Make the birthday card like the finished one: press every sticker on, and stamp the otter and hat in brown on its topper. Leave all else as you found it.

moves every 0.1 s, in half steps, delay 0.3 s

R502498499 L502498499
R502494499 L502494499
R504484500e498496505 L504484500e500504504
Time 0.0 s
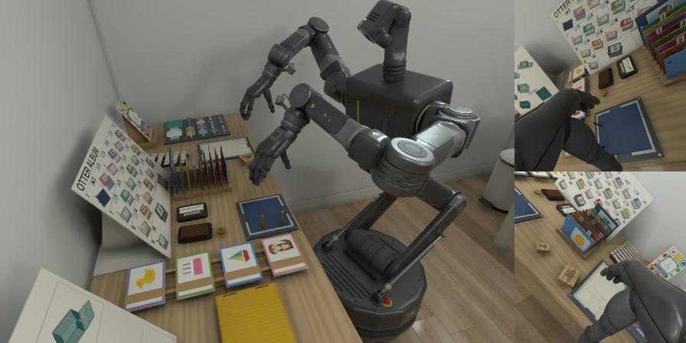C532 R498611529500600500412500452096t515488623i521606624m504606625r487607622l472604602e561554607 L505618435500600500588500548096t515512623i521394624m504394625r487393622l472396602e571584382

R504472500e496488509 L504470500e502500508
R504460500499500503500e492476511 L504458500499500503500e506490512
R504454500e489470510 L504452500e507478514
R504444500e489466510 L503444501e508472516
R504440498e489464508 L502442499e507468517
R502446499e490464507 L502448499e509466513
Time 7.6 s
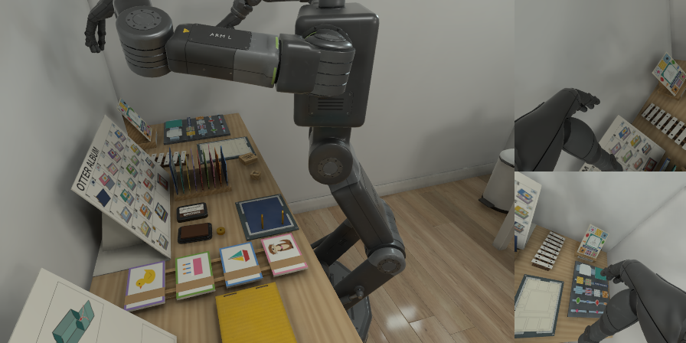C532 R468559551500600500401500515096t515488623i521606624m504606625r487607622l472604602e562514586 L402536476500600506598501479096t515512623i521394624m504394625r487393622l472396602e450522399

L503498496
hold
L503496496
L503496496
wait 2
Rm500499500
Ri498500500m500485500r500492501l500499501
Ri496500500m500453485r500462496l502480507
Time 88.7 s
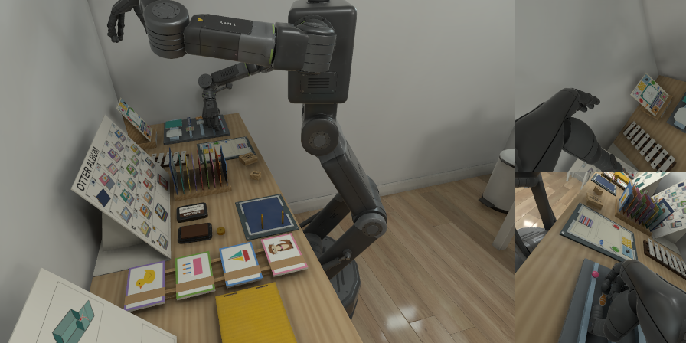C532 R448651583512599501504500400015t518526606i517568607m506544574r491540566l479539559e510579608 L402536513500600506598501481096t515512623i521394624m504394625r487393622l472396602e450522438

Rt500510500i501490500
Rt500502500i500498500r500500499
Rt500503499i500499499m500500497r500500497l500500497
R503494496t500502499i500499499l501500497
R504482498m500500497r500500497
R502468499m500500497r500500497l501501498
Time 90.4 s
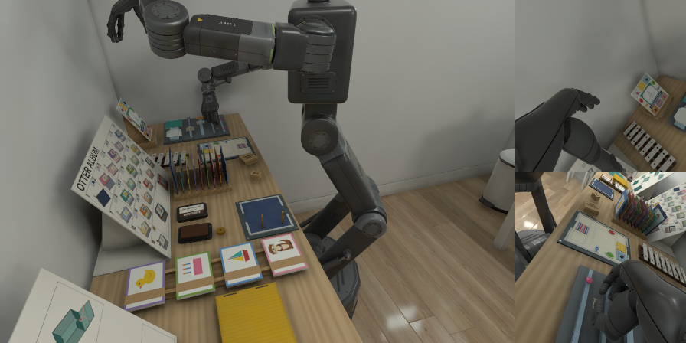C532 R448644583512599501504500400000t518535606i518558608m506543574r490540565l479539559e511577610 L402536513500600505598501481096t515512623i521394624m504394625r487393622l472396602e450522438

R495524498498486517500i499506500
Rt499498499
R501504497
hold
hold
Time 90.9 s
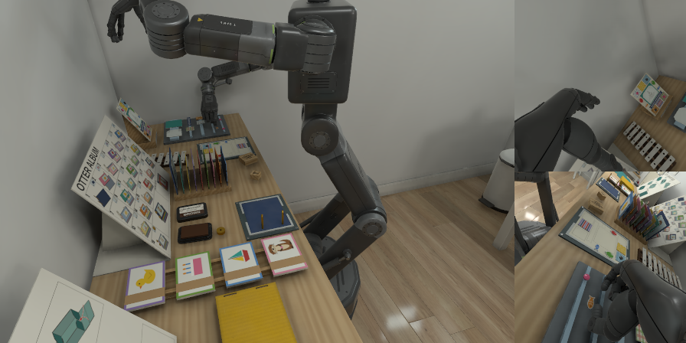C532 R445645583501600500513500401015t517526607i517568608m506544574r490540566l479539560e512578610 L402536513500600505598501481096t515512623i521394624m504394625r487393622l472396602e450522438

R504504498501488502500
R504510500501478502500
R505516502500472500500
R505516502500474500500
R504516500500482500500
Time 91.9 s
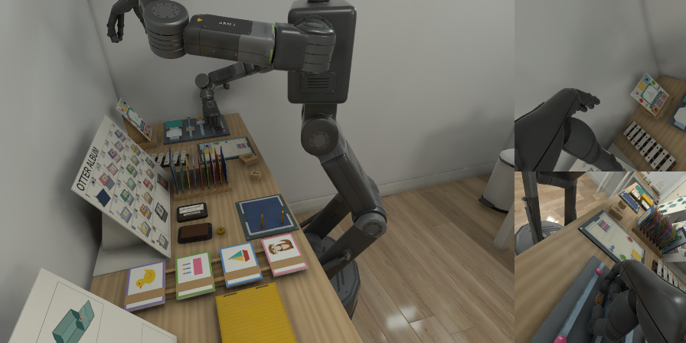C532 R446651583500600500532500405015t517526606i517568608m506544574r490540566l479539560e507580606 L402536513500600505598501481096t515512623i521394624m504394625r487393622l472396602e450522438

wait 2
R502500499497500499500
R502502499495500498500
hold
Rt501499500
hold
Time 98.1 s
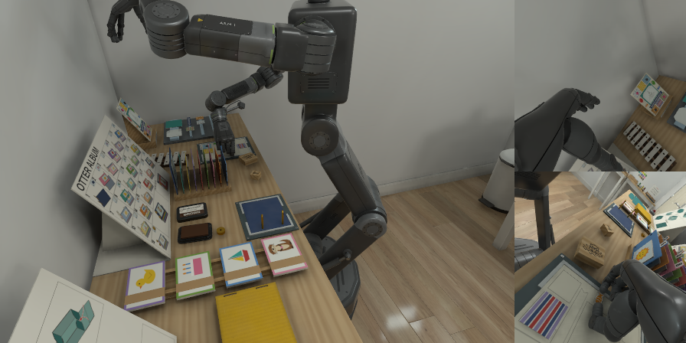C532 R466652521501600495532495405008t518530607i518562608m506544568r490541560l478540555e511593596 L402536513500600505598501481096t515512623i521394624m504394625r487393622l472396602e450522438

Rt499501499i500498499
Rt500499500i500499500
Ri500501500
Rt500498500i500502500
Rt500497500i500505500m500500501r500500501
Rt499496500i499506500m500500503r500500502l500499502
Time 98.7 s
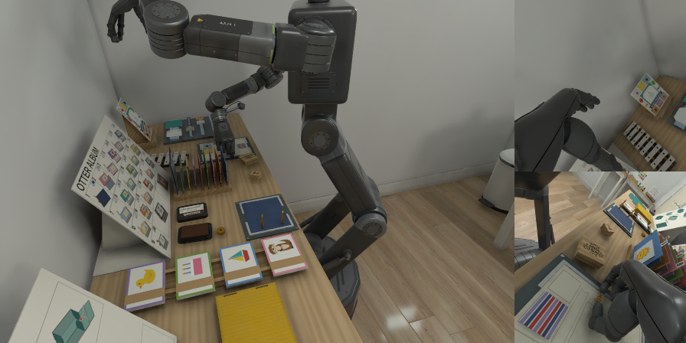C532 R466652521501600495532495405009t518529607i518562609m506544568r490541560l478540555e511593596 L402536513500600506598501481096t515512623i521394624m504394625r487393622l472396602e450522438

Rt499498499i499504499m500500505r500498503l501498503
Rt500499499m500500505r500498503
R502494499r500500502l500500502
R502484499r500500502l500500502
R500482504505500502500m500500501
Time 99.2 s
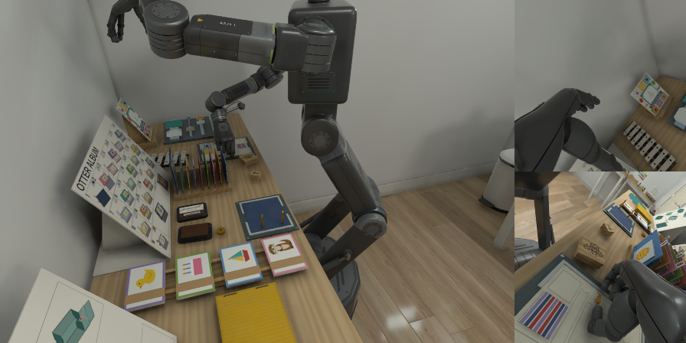C532 R466652521501600495532495405015t517525606i517568608m506543572r490539563l479538557e511593596 L402536513500600506598501481096t515512623i521394624m504394625r487393622l472396602e450522438

R497488515513500504500r500500502
R496496522519500506500l500501501
R493496526522500507500r500501501
R495502521516500505500
R499510512
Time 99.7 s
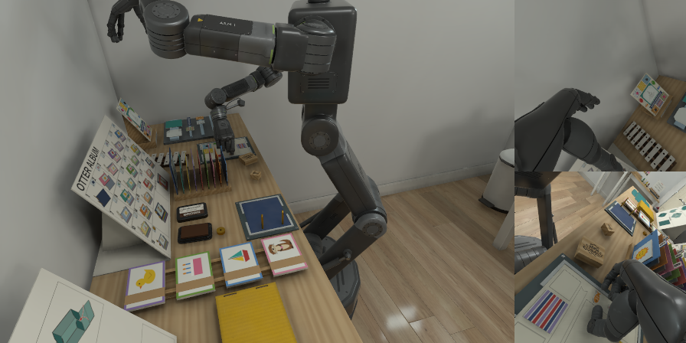C532 R465649524498600502531503405016t517525606i517568608m506543574r490540565l478539559e510591597 L402536513500600506598501481096t515512623i521394624m504394625r487393622l472396602e450522438

R501514502503500501500
R502514499
R503510496
hold
hold
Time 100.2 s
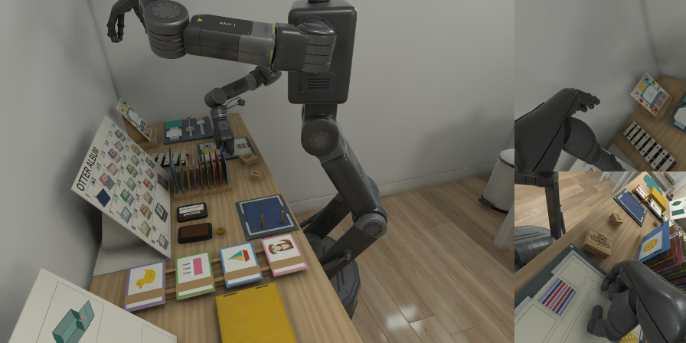C532 R464651527496599510531510406015t517525606i517567607m506543574r490540566l478539560e509591598 L402536513500600505598501481096t515512623i521394624m504394625r487393622l472396602e450522438

Ri499502503
Ri499503503
R503502501
R501490502i499504504
R503478501e493486508
R502478499
Ri500499499
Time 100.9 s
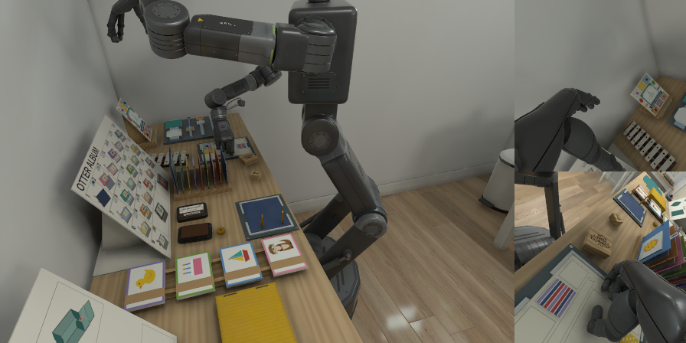C532 R465651527496599509531510406015t517525606i517567607m506543574r490540566l478539560e509591598 L402536513500600506598501481096t515512623i521394624m504394625r487393622l472396602e450522438

hold
Ri501498498
Ri500499499
R500490500t500503500i500498499
R497474506500502500500i500497499m500500499r500500499l501500499
R483466524500510500500t500502500i500498500m500501500r499500500l501500500
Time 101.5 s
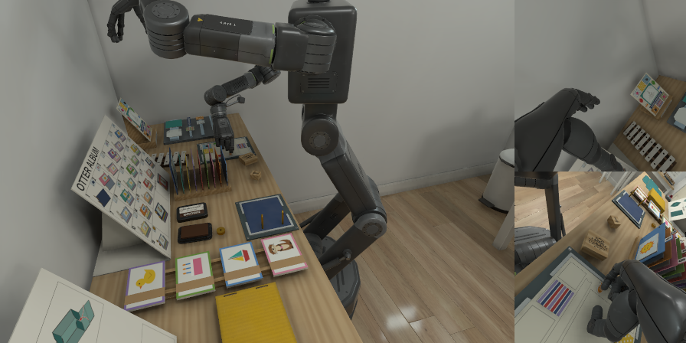C532 R465649527496599510531511406016t517525606i517568608m506543574r490540566l478539560e508589599 L402536513500600505598501481096t515512623i521394624m504394625r487393622l472396602e450522438

R463472551500522500500t500499500i500499500m500501500
R446486573498536501500t500502499i500497499m500500498r500500499l500500498
R437494587496548500500t500501500i500499500m500500501r500500501l500499500
R435496592496556500500i500498500m500499500r500500499l500500499
R434496591496560500500t500501501m500500502r500500501l500500501
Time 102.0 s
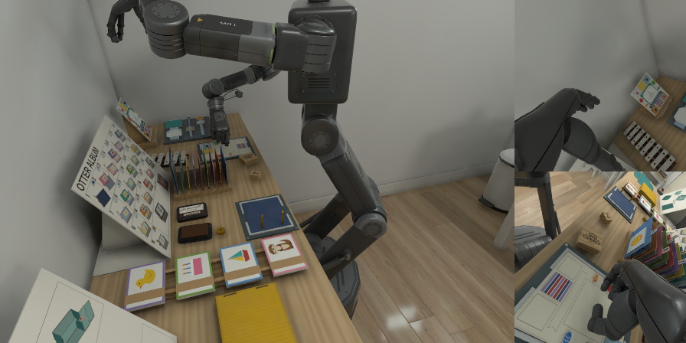C532 R458643536498599510518510402013t517527606i517566607m506544573r490540566l479539559e510585603 L402536513500600506598501481096t515512623i521394624m504394625r487393622l472396602e450522438

R435498588496564502500t500501500m500500501
R438498584496564502500t500503499i500497499m500500497r500501498l500500498
R440498583496564502500t500501500i500500501m500501500r500500501l501500500
R440498583496566502500i500501500m500500501r500500501
R441498585497566504500t500499501
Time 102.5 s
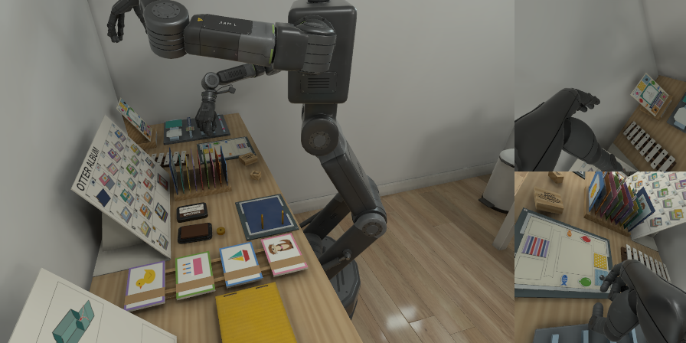C532 R441643559502600506466506406009t517530606i518564607m506543574r490540565l478539559e516582609 L402536513500600505598501481096t515512623i521394624m504394625r487393622l472396602e450522438

R441496585497564504500l500500501
R438496589499564503500
R434496589500562504500
R434496589500558504500
R438496584500550504500
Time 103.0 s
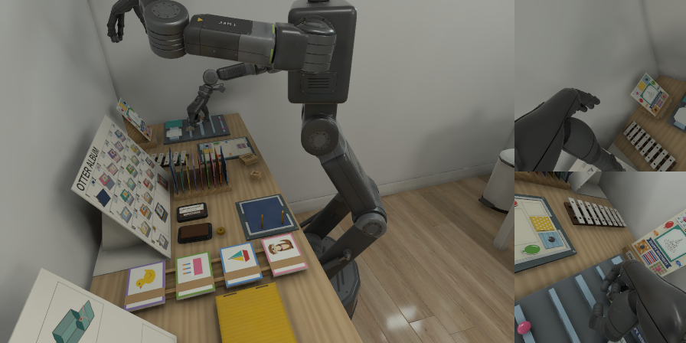C532 R426643581502600501421503439009t517530607i518565607m506543574r490540566l479539560e517581611 L402536513500600505598501481096t515512623i521394624m504394625r487393622l472396602e450522438

R447496571500538504500
R460498557501526502500
R475498534501514502500
R490496514
hold
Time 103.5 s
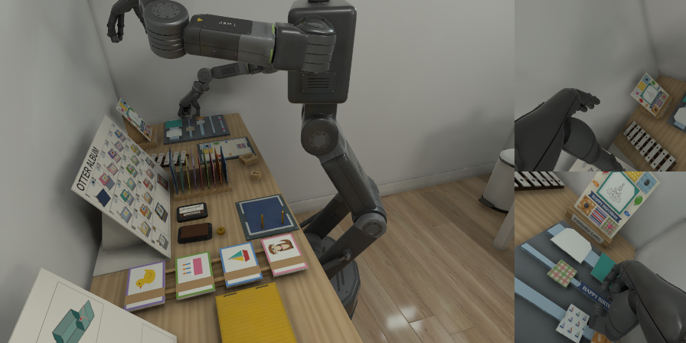C532 R411643601500600499403500474009t517530607i518565607m506543574r490540566l479539560e510581607 L402536513500600505598501481096t515512623i521394624m504394625r487393622l472396602e450522438

hold
hold
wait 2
R503510492
R502522487
R503526489
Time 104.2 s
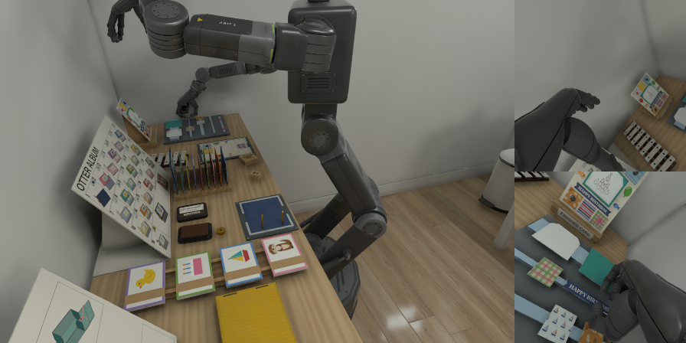C532 R409643604500600500403499477009t517530607i518565607m506543574r490540566l479539560e509580607 L402536513500600505598501481096t515512623i521394624m504394625r487393622l472396602e450522438

R502516495
R503508496
R501502497
R502500499
hold
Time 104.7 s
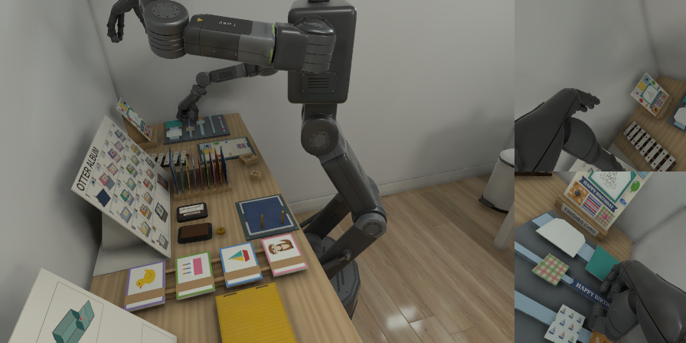C532 R410648602500600500403500476009t517530607i518565607m506543574r490540566l479539560e508582605 L402536513500600505598501481096t515512623i521394624m504394625r487393622l472396602e450522438

hold
hold
hold
R503494496
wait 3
Rt500505500i500495501
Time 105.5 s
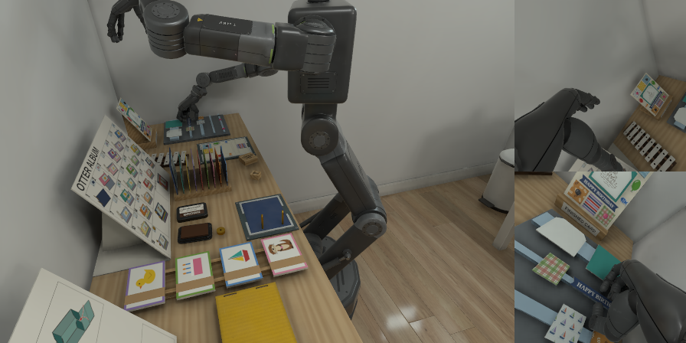C532 R410648602499600500403499476009t517530607i518565607m506543574r490540566l479539560e508582605 L402536513500600505598501481096t515512623i521394624m504394625r487393622l472396602e450522438

hold
R501498497i500495500
Ri501494500
Rt500496500i501494500
Rt500499498i500498498m500500499r500500499l500500499
Rt501501498i501497497m500500497r500500497l500500497
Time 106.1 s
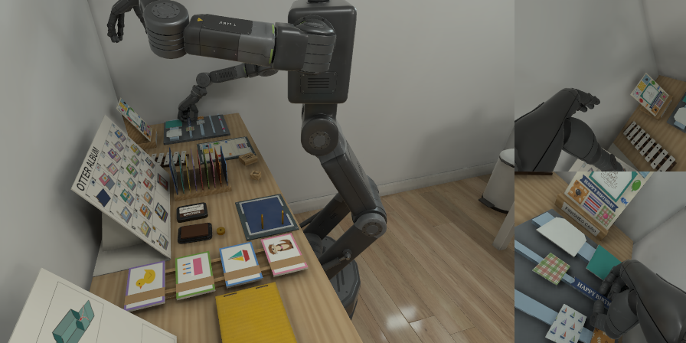C532 R410648602500600500403499476003t517534607i518560609m506543574r490540566l479539560e508583605 L402536513500600505598501481096t515512623i521394624m504394625r487393622l472396602e450522438

Rl501500497
Rt501504499i501496499m500500497r500500497
Rm500500497r500500497l501501498
Rt499503498m500500497l500500498
R502498499i500496498m500500497r500500497l500500498
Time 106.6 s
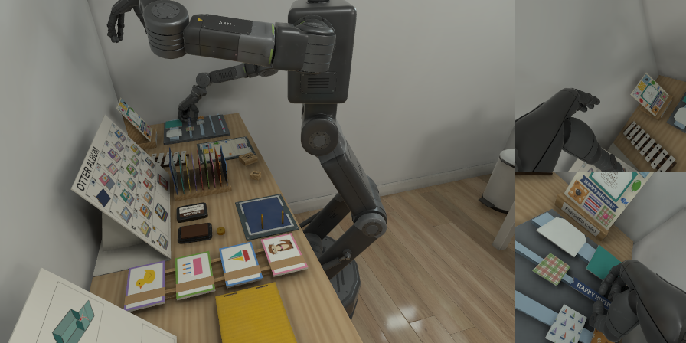C532 R410648602500600500403499476003t518533606i519558608m506543571r490540563l479539557e508583605 L402536513500600505598501481096t515512623i521394624m504394625r487393622l472396602e450522438

R504492495m500500497l500500498
R508480494e507488514
R520472478m500501498r500501498l500501499
R540472456
R563482431
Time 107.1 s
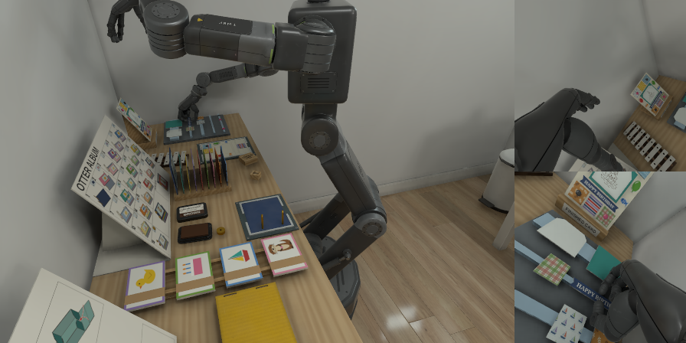C532 R410647602500600500403500476003t517533606i518559609m506544567r490540560l479540554e509582606 L402536513500600505598501481096t515512623i521394624m504394625r487393622l472396602e450522438

R576490417
R583494409
R583496409
R583496409
R584498406
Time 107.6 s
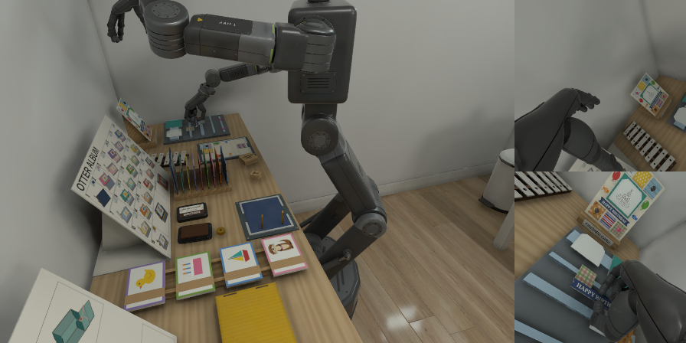C532 R425643586499600500403499476003t517533606i518559609m506544566r490541558l478540553e523581613 L402536513500600505598501481096t515512623i521394624m504394625r487393622l472396602e450522438

R586498406
R583498407
R583498409
R583498409500498500500
R583500409
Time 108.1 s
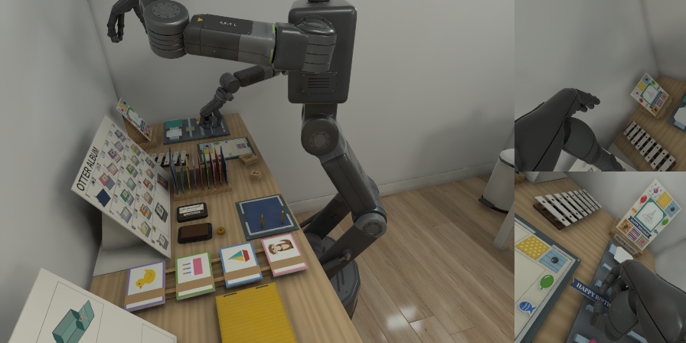C532 R446643563499600500403499477003t517533606i518559609m506545566r490541558l478540553e535585613 L402536513500600505598501481096t515512623i521394624m504394625r487393622l472396602e450522438

R579502414
R566508427
R552516444
R532518465
R516510483
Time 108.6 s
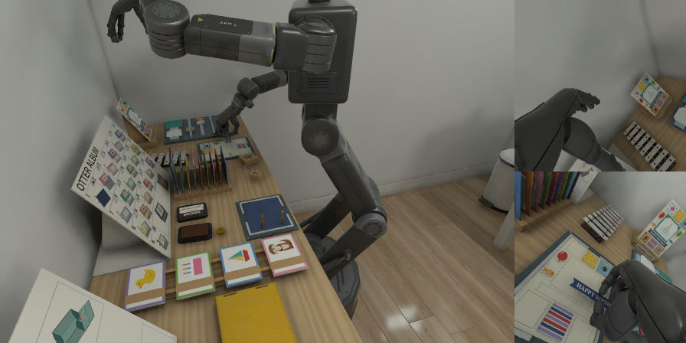C532 R466644542499600500403499476003t517533606i518559609m506545566r490541558l478540553e543594606 L402536513500600505598501481096t515512623i521394624m504394625r487393622l472396602e450522438

hold
hold
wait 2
R499498498
hold
R499500498
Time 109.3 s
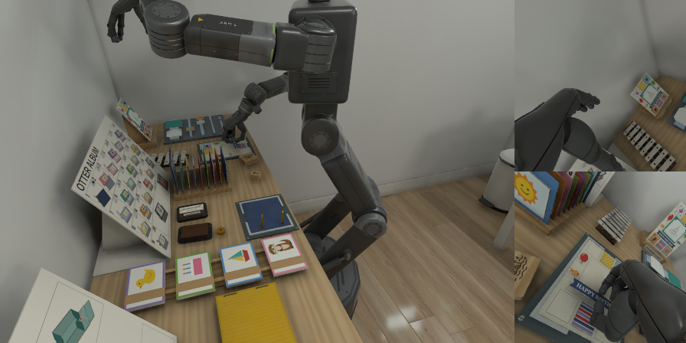C532 R470646537499600500403499476003t517533606i518559609m506545566r490541558l478540553e545597604 L402536513500600505598501481096t515512623i521394624m504394625r487393622l472396602e450522438

hold
hold
hold
R501510497503500494500
R500520496506502490500
R500522496
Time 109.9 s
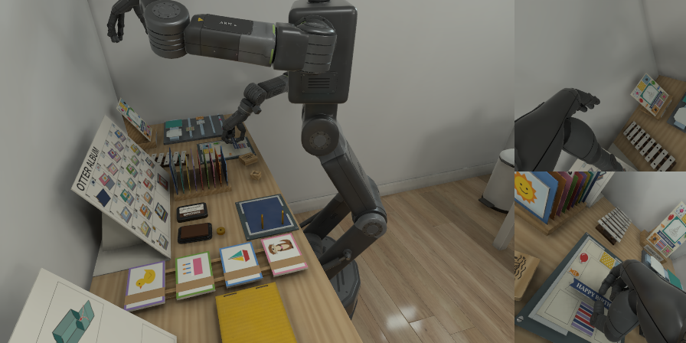C532 R469647537499600500403499476003t517533606i518559609m506545566r490541558l478540553e545597603 L402536513500600505598501481096t515512623i521394624m504394625r487393622l472396602e450522438

R503518496
R502510499
R502504499
R502500499
hold
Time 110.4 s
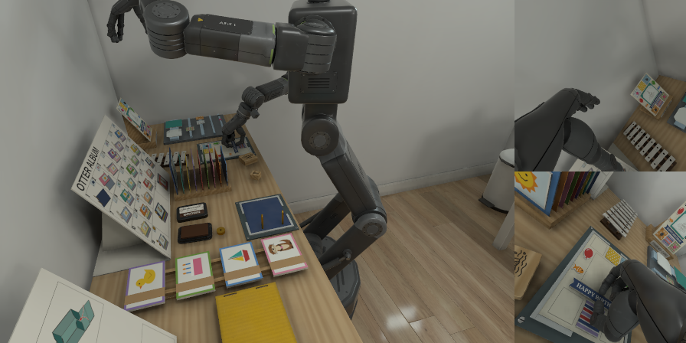C532 R469652537504600502403504477003t517533606i518559609m506545566r490541558l478540553e544599601 L402536513500600505598501481096t515512623i521394624m504394625r487393622l472396602e450522438

hold
Rt500502499i501497498r500501500
Rt500501500i500499500
Rt500499500i500501500r500499500
Rt500498500i500502500r500499500
Rt500497500i500503500
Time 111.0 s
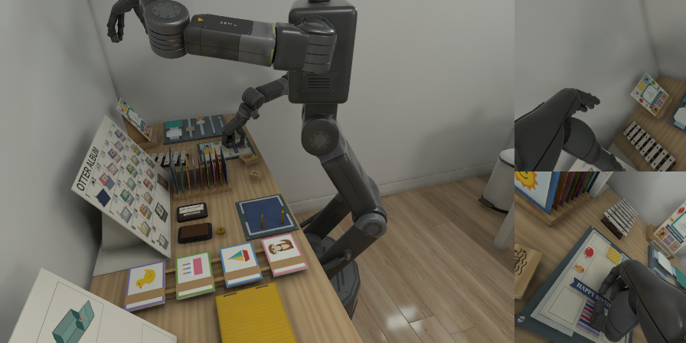C532 R469652537504600502403504477003t517533606i518559609m506545566r490541558l478540553e544599601 L402536513500600505598501481096t515512623i521394624m504394625r487393622l472396602e450522438

Rt500497500i499503500
Rt500497500i499504500
Rt500499500
hold
hold
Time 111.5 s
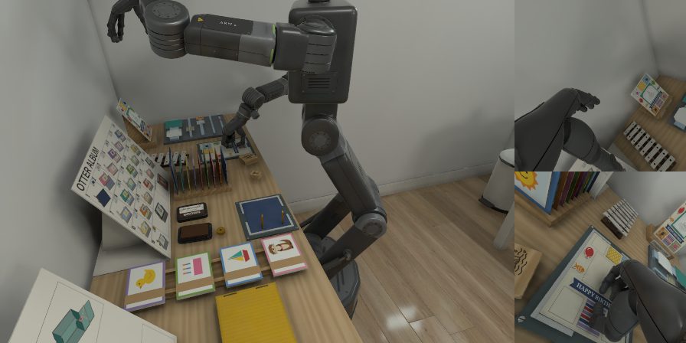C532 R469652537504600502403504477008t517530606i518562609m506545566r490541559l478540553e544599601 L402536513500600505598501481096t515512623i521394624m504394625r487393622l472396602e450522438

R502490499
R504482500501500497500
R520482503502500490500i500501500m500499503r500500502l500500502
R534492505501500481500m500499505l501498503
R529504503i500500499m500500506l501498503
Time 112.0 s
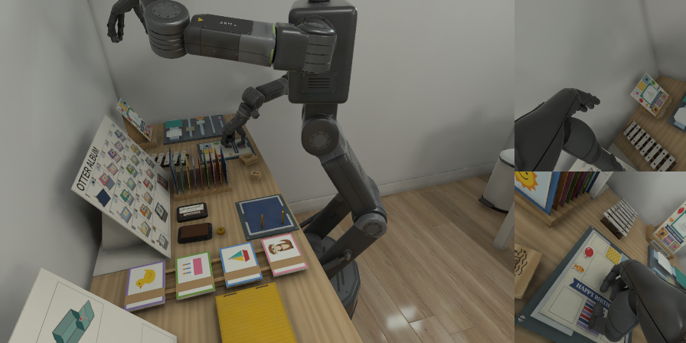C532 R470650537504600503403505477010t517529606i517564608m506545566r490541559l478540553e543599602 L402536513500600505598501481096t515512623i521394624m504394625r487393622l472396602e450522438

R512512501m500500505r500500502l501499503
R504516498l500500502
R501512497m500500502r500500502l500500502
R504508498r500500502
Rl500500501
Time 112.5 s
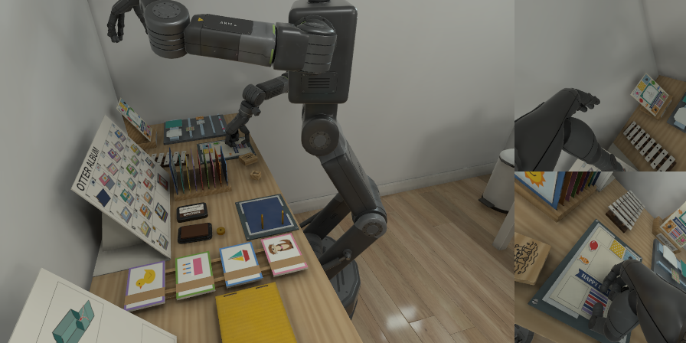C532 R474651538512599503404513477010t517529606i518564607m506543573r490540562l479539557e544598603 L402536513500600505598501481096t515512623i521394624m504394625r487393622l472396602e450522438

Ri499502503r500500502
R505506497501500497500
Rr500500502l500500501
R505500497i499503503e493496504
R505484497
R504478498i499503503
Ri500501501
